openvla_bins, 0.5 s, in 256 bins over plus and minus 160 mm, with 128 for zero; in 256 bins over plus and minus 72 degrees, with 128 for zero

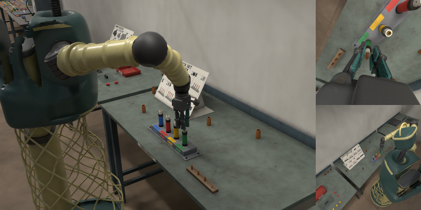R 121 94 1669, 5 90 43, 58 -38 72, 21. Base. Camera 957, -5 -90 -43

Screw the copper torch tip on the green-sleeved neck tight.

127 131 121 123 41 87 49 128 128 128
